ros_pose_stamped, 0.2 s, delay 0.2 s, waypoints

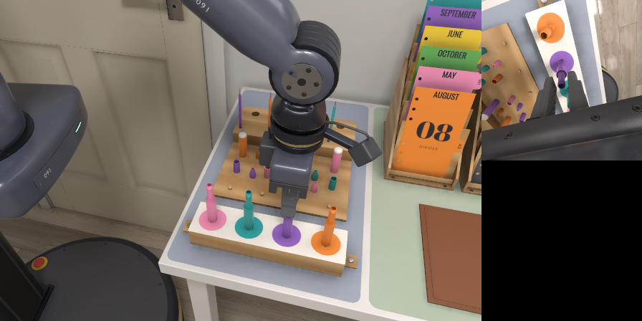R 565 -67 110, 0 0 -100, -16 -99 0, 19. Base. Camera 535 -436 537, -8 72 -69, 100 10 -2
pose: {position: {x: 0.5647, y: -0.0668, z: 0.1104}, orientation: {x: -0.997, y: 0.082, z: 0.000, w: 0.000}}
gripper: {position: 0.0190}
base: {forward: 0.0000, left: 0.0000, turn_left: 0.000}

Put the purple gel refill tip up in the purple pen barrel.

pose: {position: {x: 0.5519, y: -0.0379, z: 0.1904}, orientation: {x: -0.997, y: 0.082, z: 0.003, w: -0.002}}
base: {forward: -0.0009, left: -0.0004, turn_left: 0.000}
